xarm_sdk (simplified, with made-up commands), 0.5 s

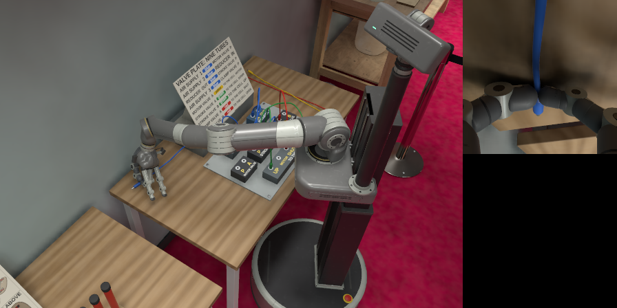R 806 1 846, 20 33 -92, -75 66 7, 0, tips 0 -15 158, 30 125 157, 0 8 161, -30 124 158. Base. Camera 298 1147 2344, 7 -67 -74, -99 -10 0
arm.set_servo_cartesian([805.6, 1.1, 846.4, 175.5, 22.3, -132.9])
arm.set_gripper_position(0)
arm.move_thumb(0.0, -14.8, 157.9)
arm.move_index(30.3, 124.6, 157.1)
arm.move_middle(0.0, 8.4, 161.0)
arm.move_ring(-30.3, 123.6, 158.1)
base.move(0.0, 0.0, 0.0)

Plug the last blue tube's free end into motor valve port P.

arm.set_servo_cartesian([804.8, 1.8, 844.0, 175.2, 22.2, -133.0])
arm.set_gripper_position(3)
arm.move_thumb(0.0, 3.7, 146.6)
arm.move_index(30.3, 116.4, 164.3)
arm.move_middle(0.0, -20.3, 138.9)
arm.move_ring(-30.3, 113.3, 166.3)
